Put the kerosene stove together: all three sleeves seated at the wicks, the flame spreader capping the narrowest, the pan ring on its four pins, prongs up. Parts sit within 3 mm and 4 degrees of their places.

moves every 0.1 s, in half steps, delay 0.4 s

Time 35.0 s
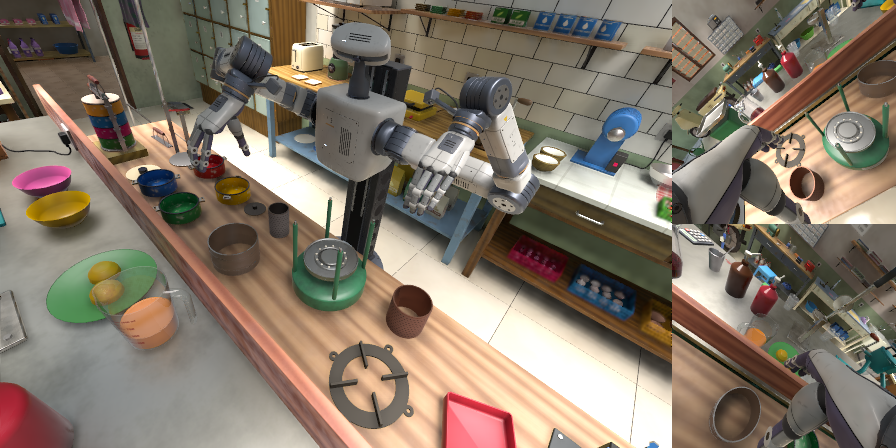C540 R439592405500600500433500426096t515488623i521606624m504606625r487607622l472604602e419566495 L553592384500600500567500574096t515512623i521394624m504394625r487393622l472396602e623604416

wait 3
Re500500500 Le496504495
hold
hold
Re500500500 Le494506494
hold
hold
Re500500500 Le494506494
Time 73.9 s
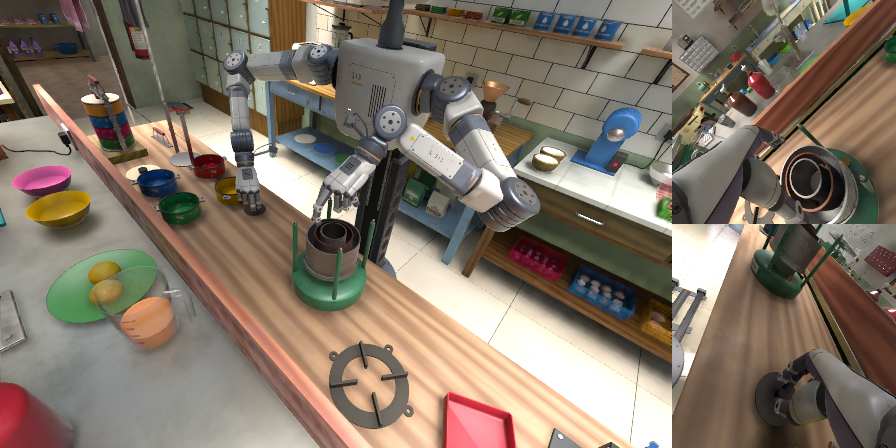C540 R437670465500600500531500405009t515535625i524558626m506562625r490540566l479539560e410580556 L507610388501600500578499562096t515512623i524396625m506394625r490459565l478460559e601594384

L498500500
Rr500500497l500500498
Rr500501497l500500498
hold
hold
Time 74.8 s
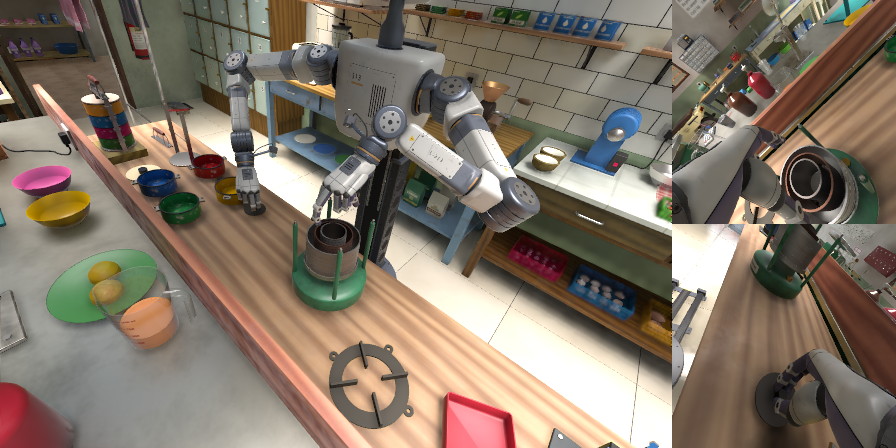C540 R437670465500600500531500405007t515536624i524556626m506560624r490541558l479540553e410580556 L507610388501600500578499562096t515512623i524396625m506394625r490460566l479461560e600594384

R516406480 L534496399500470500500t500496500i500502499m501505500
R530402465502500500500 L538498388498466500500t500496498i500497500m501487500
R543408452502498500500e486492464 L537504384498466500500t500494498i500486500m500488500r500500499l500499499
R553414442e480496445 L537514384498464500500t500502500i500493501m500504500r499500500l500499500
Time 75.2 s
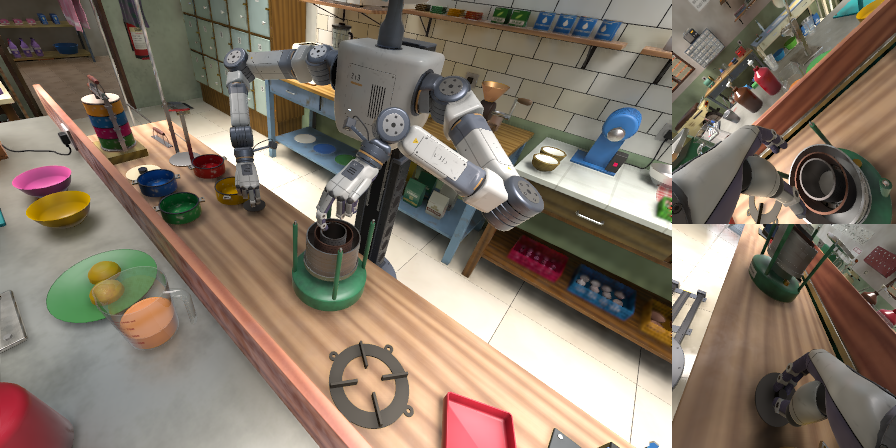C540 R437661465500600500531500405007t515536624i524556625m506560624r490542557l478541551e411577558 L510610379501600500572499569074t515497626i524409626m506408625r490460566l479461560e604592384

R554420438500498500500e478498435 L536530388500462500500t500502500i500503500m500511500
R556420435500498500500e478498425 L535544393498462500500i500511500m500511500
R556418437 L533562401498462500500i500508499m500504499
R556420437500498500500 L528574410498464500500t500497500i500496500r501500500
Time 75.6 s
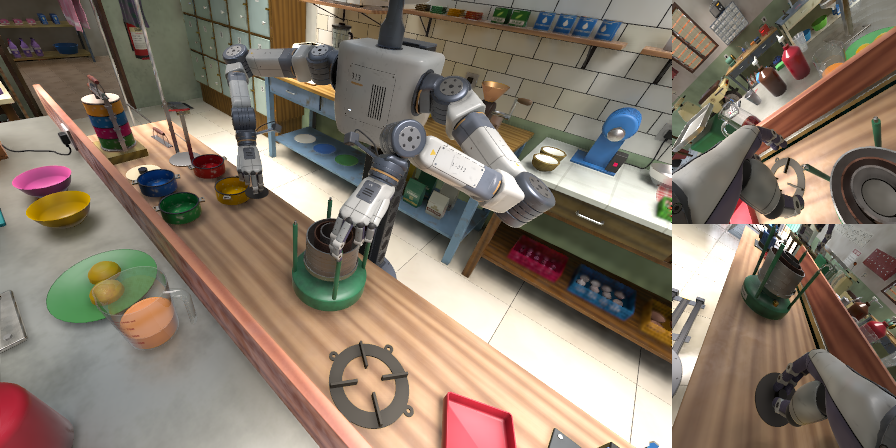C540 R444643457500600500532500405007t515536624i524556626m506560624r490542556l478541551e409574554 L517610357501600500555500583077t515492625i524400626m506400626r490460566l479461559e608591385

R556420437 L526586417500464500500t500491500i500498500m500505499r501500498l500500498
R558422435500496498500 L525594421498466500500t500499500i500501500m500501500r501500500l500501500
R560426432 L523598426498466500500t500496500i500507499m500503500r500500499l500500499
R563432430 L522596428498466500500t500506500i500504500m500498501r500500501l501500501e470528502
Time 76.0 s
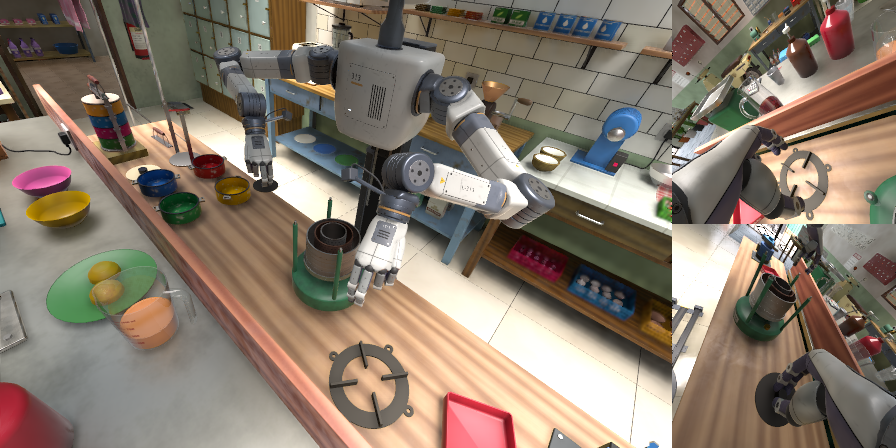C540 R455628444500600501533501406007t515536624i524556626m506560624r490542556l478541551e405574538 L523621337501600500532500595069t515494625i524409626m506411625r490460566l479460560e608593386

R567442427500498500500e514472381 L522596430498466500500i500501500e461526500
R572452422e524472379 L522594428498466500500m500498500
R575466419500496500500e536478376 L521592432498468500500
R577478417e545484380 L518582437498470500500
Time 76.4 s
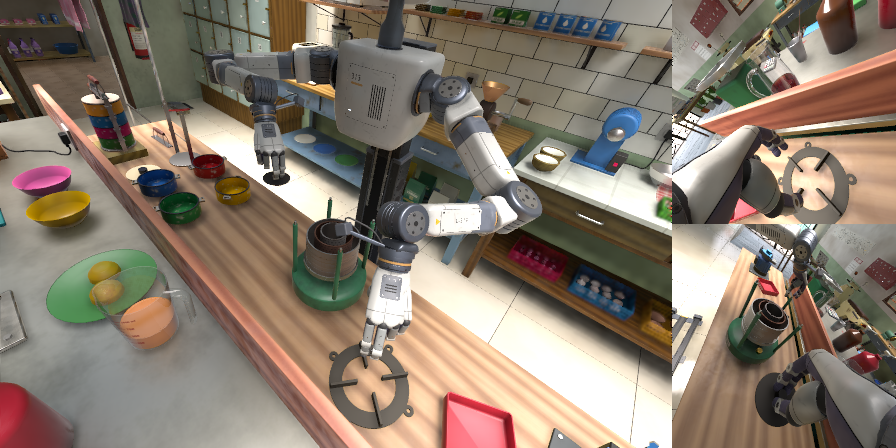C540 R467613432501600501535500406007t515536624i524556626m506560624r490542556l478541551e405571517 L528639322500600500510500600062t515490625i524412625m506414625r490460565l479461559e604599387

R576490415 L511562455498478500500
R576498415498498500500 L506540470498486500500
R577504417 L501520487
R577504419500498500500 L501506496500498500500
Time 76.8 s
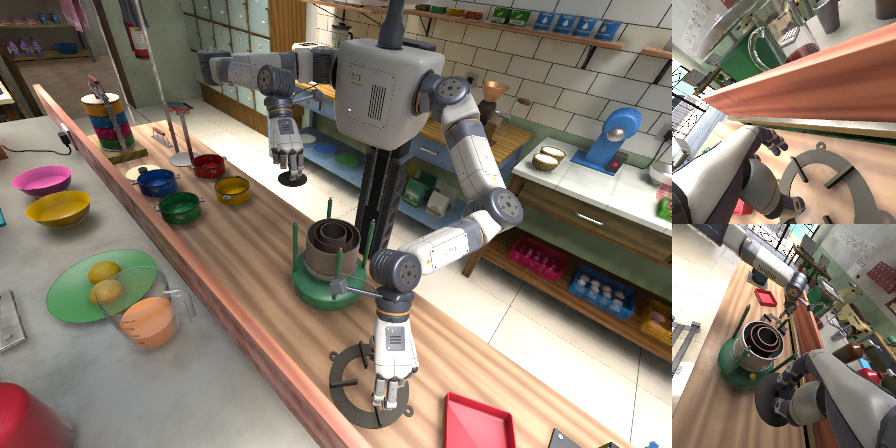C540 R481606416500600501537501407007t515536624i524556626m506560624r490542556l478541551e411566494 L533656309500600500488500599068t515495625i524412626m506412625r490460566l479461560e595604387

R574504421500498500500
R565504429
R548504447e546496454
R532502465498498498500
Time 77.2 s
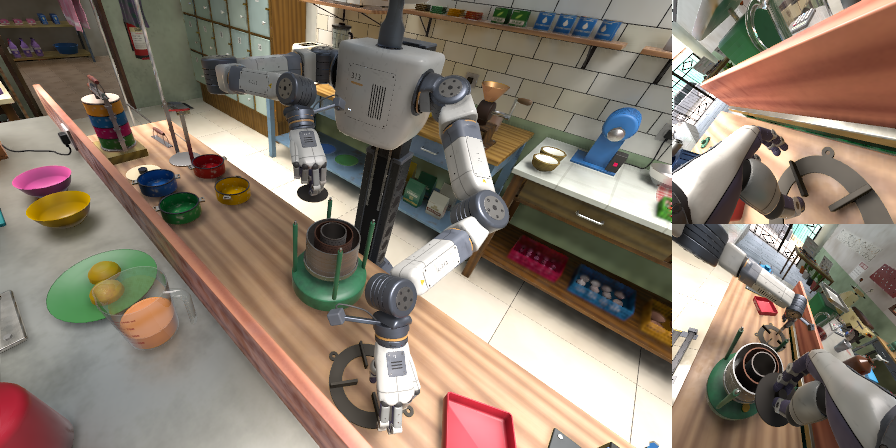C540 R496606400500600501538501407007t515536624i524556626m506560624r490542556l478541551e422566474 L534661305500600500482500598068t515495625i524412626m506412625r490460566l479461560e590605387

R513500485
hold
hold
Rt503513496m499495498r500501499
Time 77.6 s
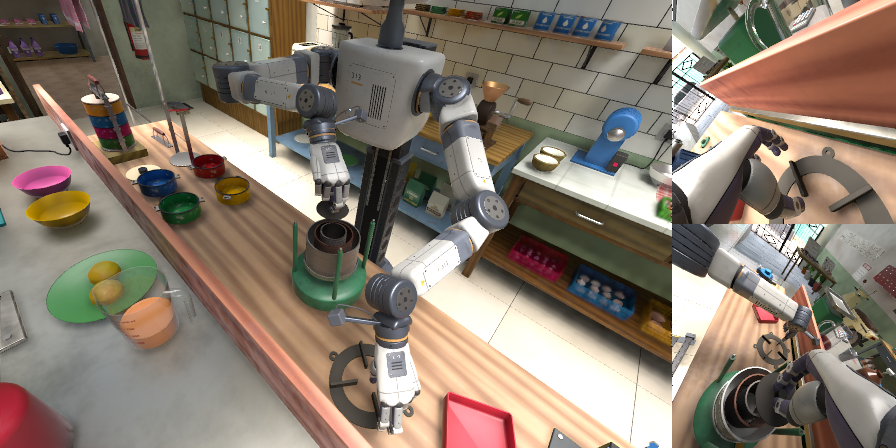C540 R506607389500600502539502408007t515536624i524556626m506560624r490542556l478541551e431566465 L534662305500600500482500598068t515495625i524412626m506412625r490460566l479461560e590605387

hold
hold
R500510500
R500522500t502508497i499495498m500497498
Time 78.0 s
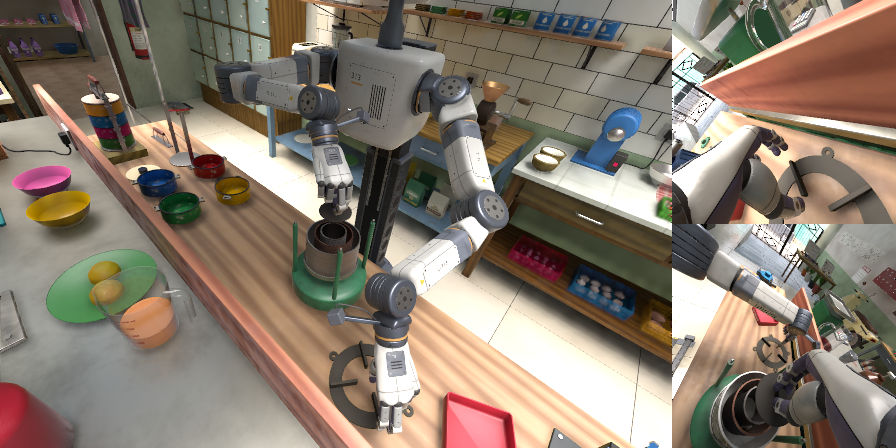C540 R507607388501600501539501408007t515536624i524556626m506560624r490542556l478541551e433566463 L534661305500600500482500598068t515495625i524412626m506412625r490460566l479461560e590605387

R500542502502500500500
R502552502m500497499
R502550502
R500534502
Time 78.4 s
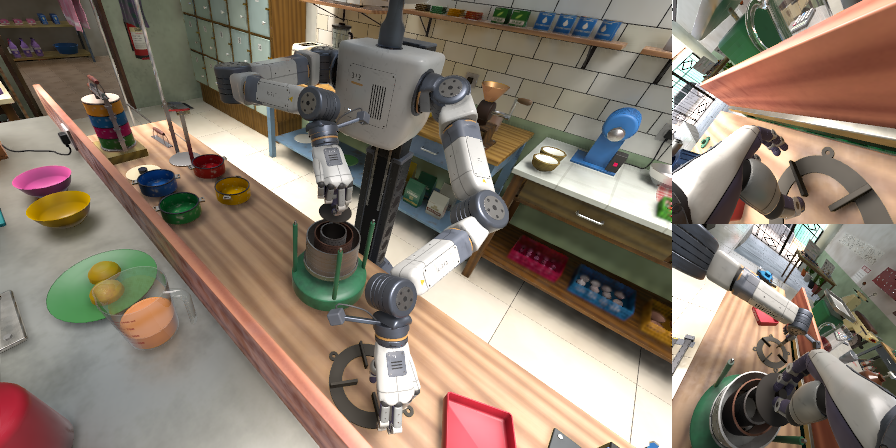C540 R507608388501600501539501408007t516536624i524556625m506560624r490543556l478542551e433566463 L534661305500600500482500598068t515495625i524412626m506412625r490460566l479461560e590605387

R500522502
R500518502
R500516500
R500516500
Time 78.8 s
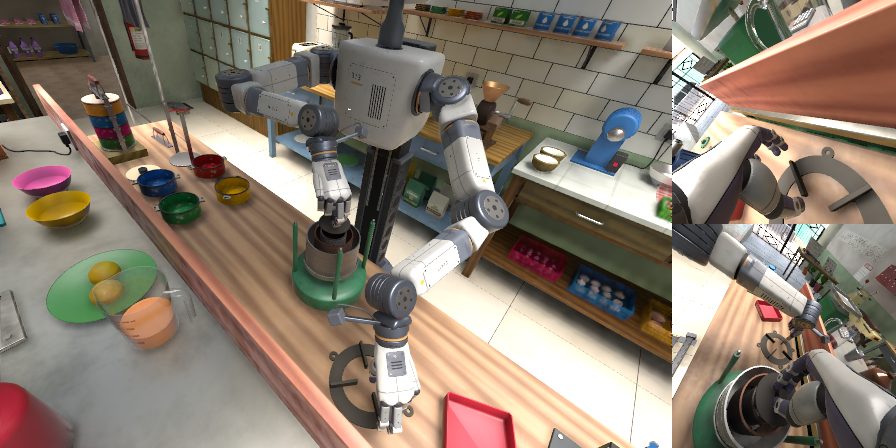C540 R507617388501600502539501408007t516536624i524557625m506560624r490543556l478542551e433572464 L534661305500600500482500598068t515495625i524412626m506412625r490460566l479461560e590605387

R500514500
R500512500
R500508498t500508498
hold
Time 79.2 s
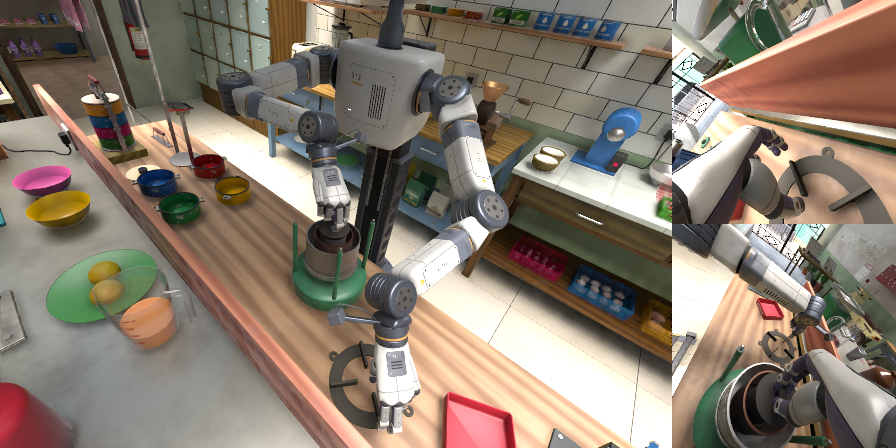C540 R507620389501600502539501408007t516536624i524557625m506560624r490543556l478542551e433574464 L534661305500600500482500598068t515495625i524412626m506412625r490460566l479461560e590605387

R500500500
hold
hold
Rt500505499i499497500m500498500 L502508500
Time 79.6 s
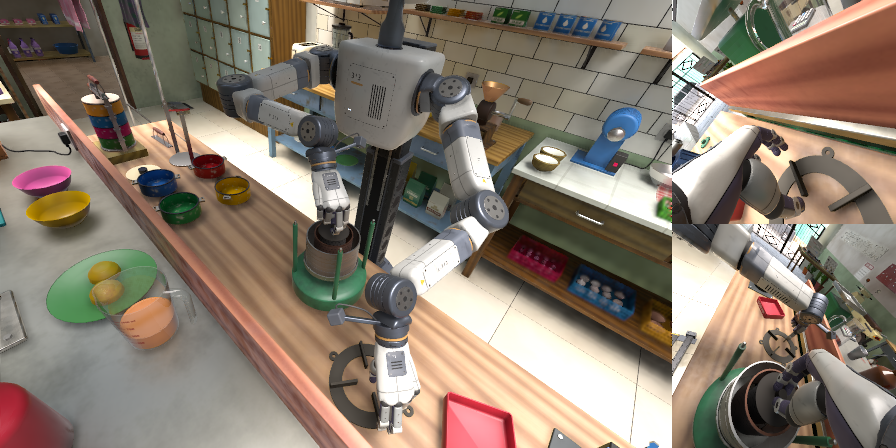C540 R507622388501600502539501408007t516536624i524556625m506560624r490543556l478542551e433575464 L534661305500600500482500598068t515495625i524412626m506412625r490460566l479461560e590605387

Rt501500500i500499500m500499500 L504516499500498500500
R500498500t500498500i500502500m500502500 L504528501
R500498500t500496500i500505500m500504500 L504532501
R500494500t500494500i500509500m500508500r500499502l500499501 L502536502
R500492500r501497503l501498505 L502534500
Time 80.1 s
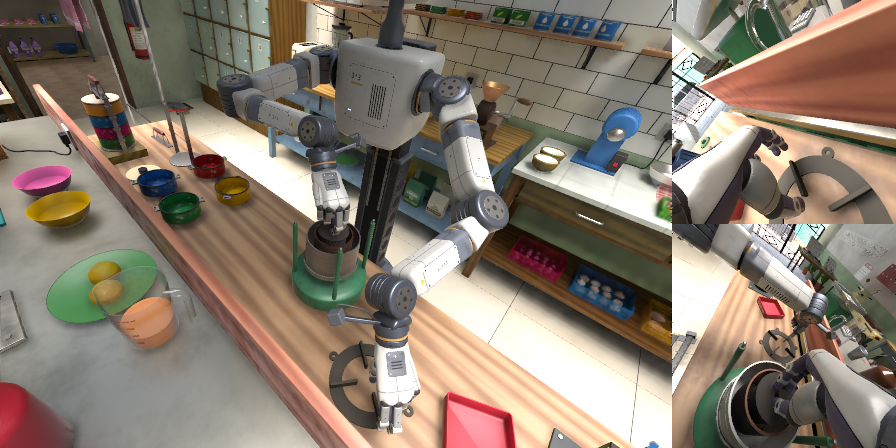C540 R507622389501600502539501408007t515536624i524556625m506560625r490543556l478542551e433575464 L534662305500600500482500598068t515495625i524412626m506412625r490460566l479461560e590605387

Rm501501501r500498506l500499504 L500530500
Rr500499504l501498504 L500524500
Rr500500503l501499505
Rr500500502 L500506500
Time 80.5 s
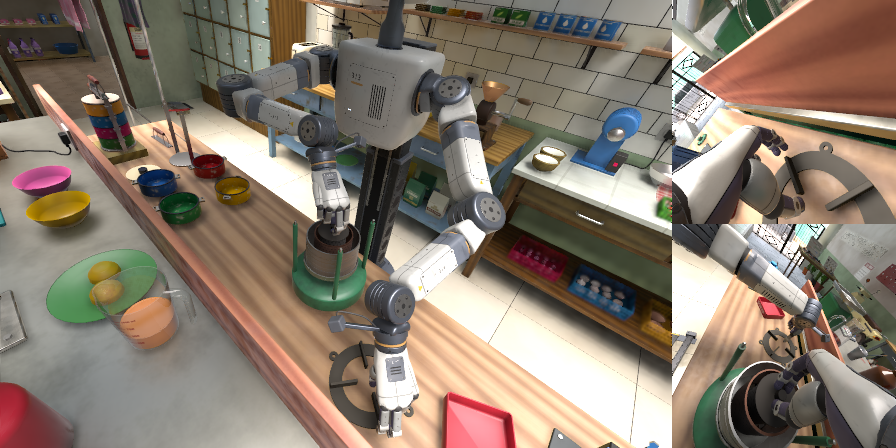C540 R507621389501600502539501408019t515530625i524563626m506565625r490542557l478541551e433574464 L535668305500600500481500598068t515495625i524412626m506412625r490460566l479461560e588607388

Rr500500502
Rr500500502 Lt500489500i500510500m500512501
Rr500500502 Lm500512501
Rr500500502 Lt500490500i500510500m500507500
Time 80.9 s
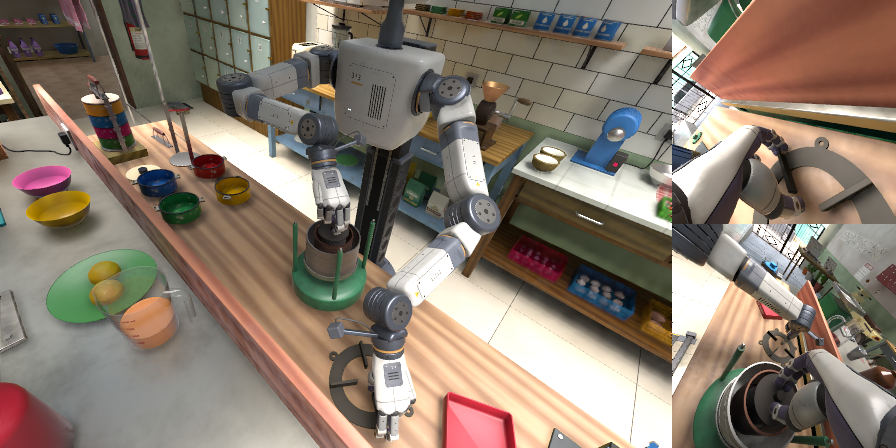C540 R507621389501600502539501408022t515528625i524566626m506565626r490541562l479539557e433574464 L535672305500600500481500598068t515495625i524412626m506412625r490460566l479461560e587608389

Rr500500502 Lt500502499i500500499m500501499
Lt501490499i499504499m500506498r500500499l500500499
Lt502477497i499510499m500512497r500500497l500500497
Lt502467493i499515498m499516496
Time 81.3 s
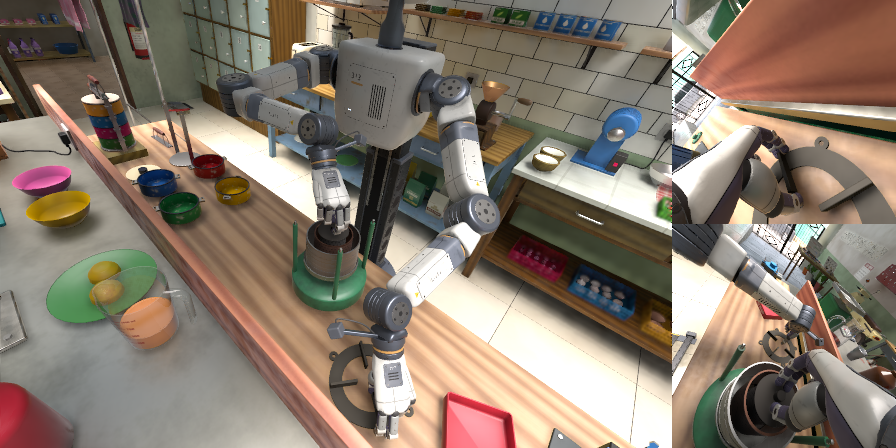C540 R507621389501600502539501408022t515528625i524566626m506565626r490540564l479539559e433574464 L535672305500600500481500598055t515489625i524419626m506419626r490460566l479461560e587608389

Lt502470494r500500497
Lt502468492i499515497m499520494r500500497l501500498
R500500498 Lt502470493m500520495l501499498
Lt501472494i499513498m500519496r500500497l500500498
Lt501475495i499512498m500516496r499500497l500500498
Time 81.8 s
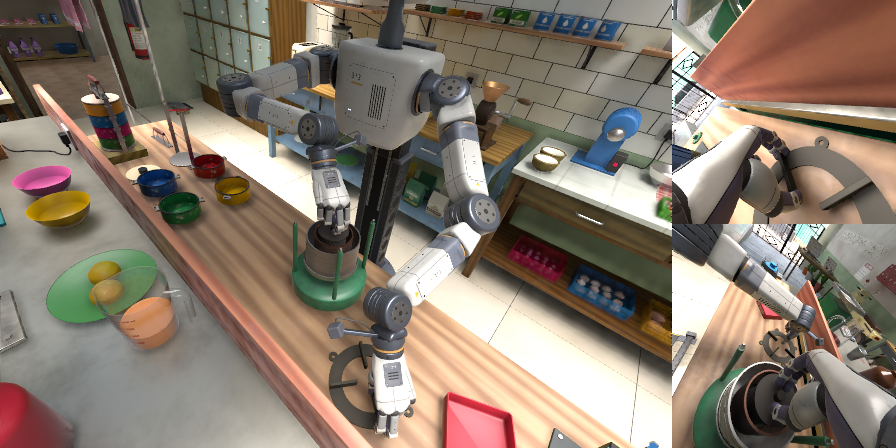C540 R507621389501600502539501408022t515528625i524566626m506565626r490540566l479539559e433574464 L535672305500600500481500598050t516486625i524423625m506420625r491460564l479461557e587608389

Lt500478496i499510499m500514497l500500498
R500498500 L500500500m500516496r500499497l500499498
R500490500 L500490500502502502500t501470493i498514498m500519495r500499498l500499498
R500476500e498478498 L500472500502504502500t501468492i498515497m500520494
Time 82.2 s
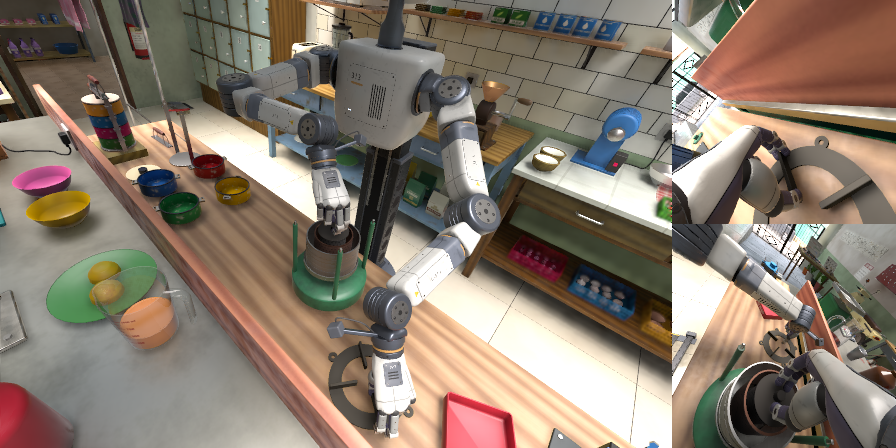C540 R507621389501600502539501408022t515528625i524566626m506565626r490540566l479539559e433574464 L535672305500600499481501598049t516486625i524423625m506420625r491460561l479460555e588608389

R498452500 L500438498500508502500t501467492i498517497m500522494r500499499l500499499
R495432505 L500406498500512500500l500499499
R481428516 L500382500500514500500t502467491r500499499e535456482
R463438528 L500372500502516500500e533450481
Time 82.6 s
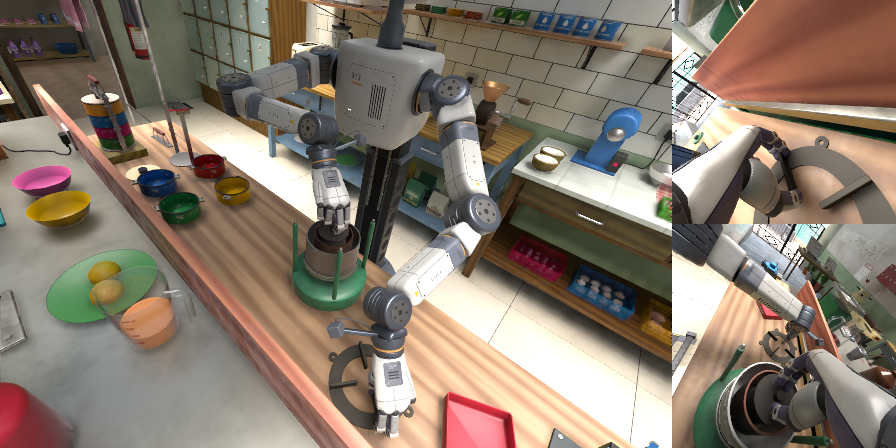C540 R507620388501600502539501408022t515528625i524566626m506565626r490540566l479539559e433573464 L535671305500600499482501598049t516486625i524423626m506420626r490459557l479459552e589608389

R438462546 L500370500502516502500e529450482
R422480557 L498374500502516500500r499499499e521454483
R411494565 L495372507500518500500e517456484
R410496568 L491374514502518500500e516454487
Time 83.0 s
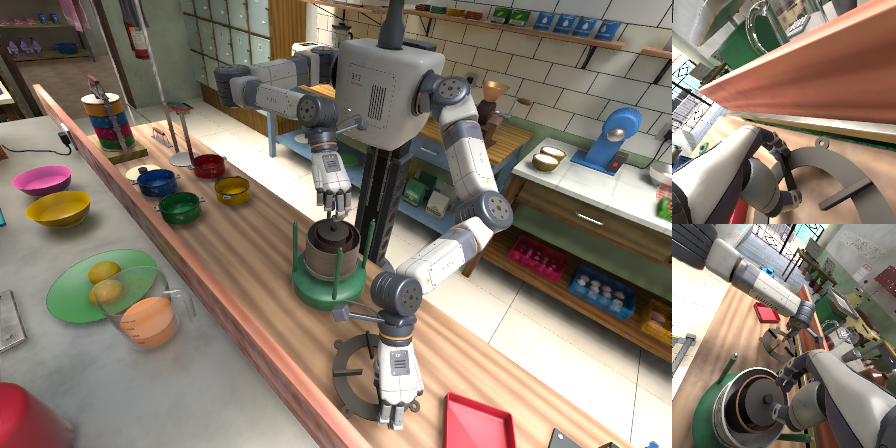C540 R506609389501600501539501408022t515528625i524566626m506565626r490540566l479539559e432567464 L535657305500600499488501599049t515486625i524424626m506421626r490458556l478458551e594604387

R412498567 L484384532502520502500
R411498565 L476394550502522502500
R410498566500498502500 L464416573500526500500
R411496565 L454438591502526500500
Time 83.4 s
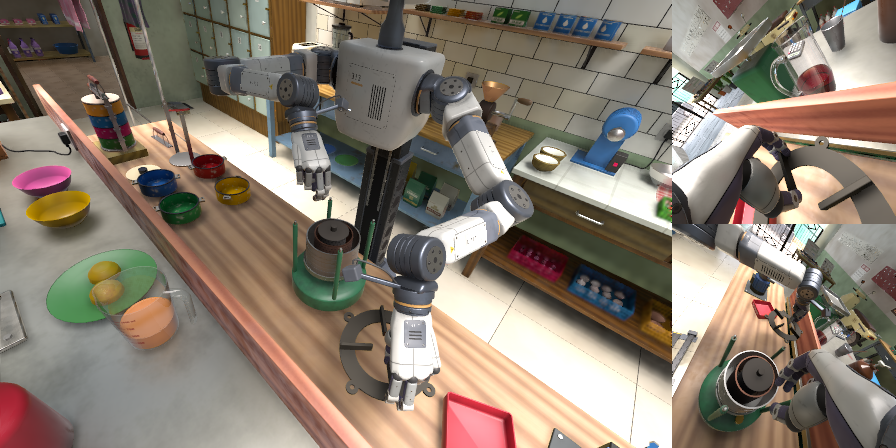C540 R492604399501600501539501408022t515528625i524566626m506565626r490540566l479539559e421565476 L535633305500600499499501600049t515486624i524424626m506420626r490458556l478458551e599595384

R418496560e469498594 L448460605502526500500
R427498554500500500500e478496588 L447474609502526500500e502502502
R447498538 L445488609502526500500e496504501
R466498525 L445494609502526500500e490504500
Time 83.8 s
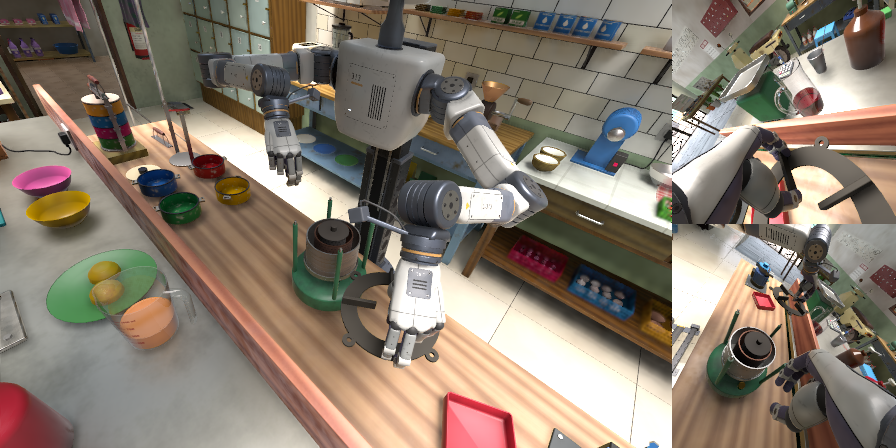C540 R473603413500600501540501408022t515528625i524566626m506565626r490540566l479539559e408567500 L529611316499600499516502599049t515486624i524424626m506420626r490458556l478458551e602588382

R484502511 L444500612502526500500e484512499
R495500503500500500500 L445502609502524500500
L443502610502524502500
L443502610502526500500
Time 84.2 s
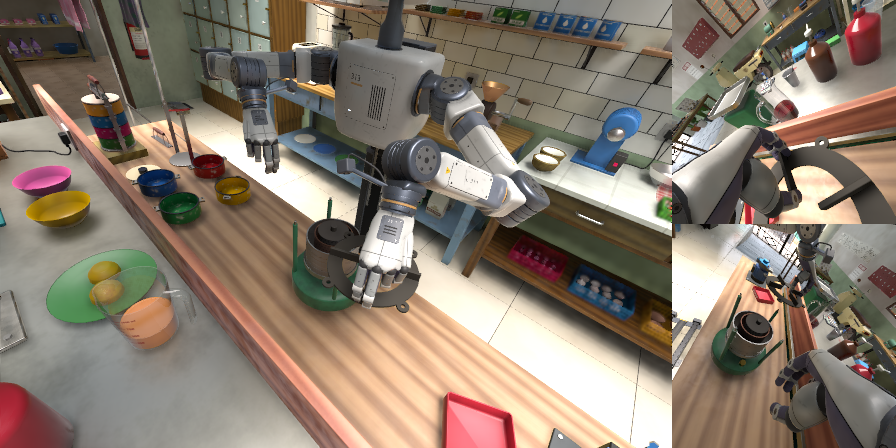C540 R460603423500600500540500408022t515528625i524566626m506565626r490540566l479539559e405567513 L519607337499600498533502594049t515486624i524424626m506420626r490458556l478458551e602589383

L446500605502524500500
L452502596502522500500
L464500573502516500500
L477500546502512500500
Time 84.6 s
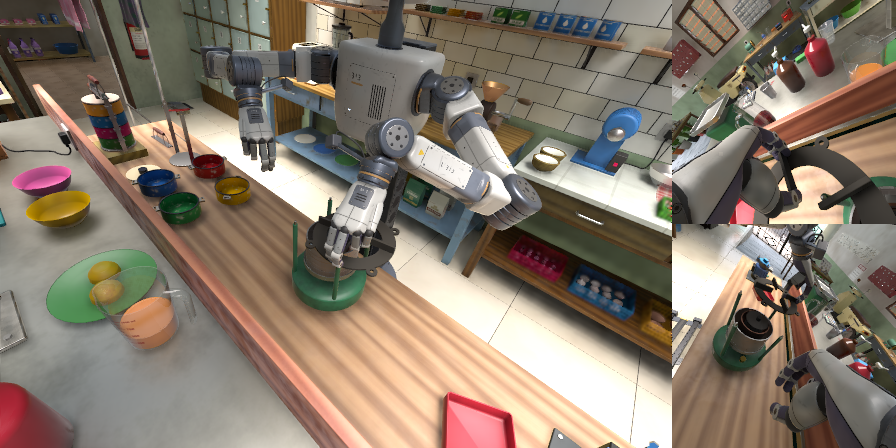C540 R459603423500600500540500408022t515528625i524566626m506565626r490540566l479539559e405567514 L508607358499600498548502588049t515486624i524424626m506420626r490458556l478458551e597592382

L490498522
hold
L500498502
hold
